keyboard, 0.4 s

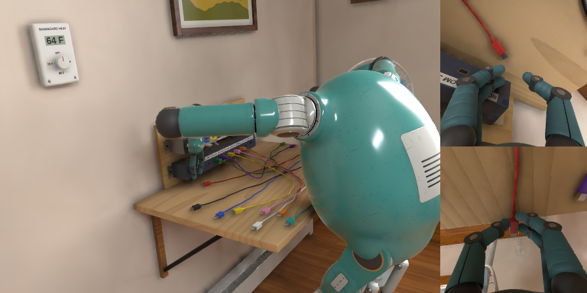R 438 517 1767, 7 99 11, -74 -2 67, 8, tips 0 -13 146, 12 11 146, -12 13 147. L -136 486 1361, -11 99 5, -19 3 -98, 29, tips 0 24 146, 12 -22 147, -12 -23 147. Base. Camera 553, -2 27 96, 100 9 0

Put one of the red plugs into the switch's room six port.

R> d22 r3 w34 q3 x8 L> middle 0 1 0
